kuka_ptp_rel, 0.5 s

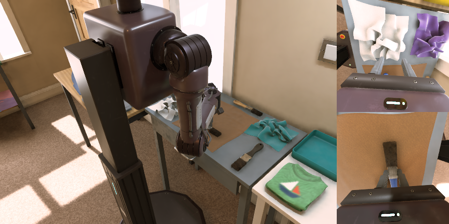R joints -4 2 -30 94 -30 -90 -30, 354 -18 817, 0 0 -100, -100 1 0, 27. L joints -22 -3 7 123 -42 -87 -56, 362 209 897, 21 0 -98, 98 -1 21, 50. Torso joints 847. Base. Camera -316 -679 1613, 45 67 -59, 78 -62 -10

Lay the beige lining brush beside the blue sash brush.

R: PTP_REL {A1 -0.28, A2 -0.24, A3 0.25, A4 1.11, A5 -0.28, A6 -0.91, A7 -0.24}
R: GRIP(41.9)
